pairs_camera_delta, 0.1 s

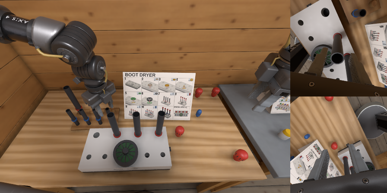R 317 14 361, 0 68 73, -28 70 -66, 40. L -165 53 528, 0 68 73, 60 -59 54, 44. Base. Camera 697, 0 -69 -73

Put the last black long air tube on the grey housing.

R: position x=-1 y=-1 z=+1 rotation rx=+0.0 ry=+0.1 rz=+0.0 | L: position x=-46 y=-28 z=+16 rotation rx=-0.5 ry=+0.1 rz=+0.0
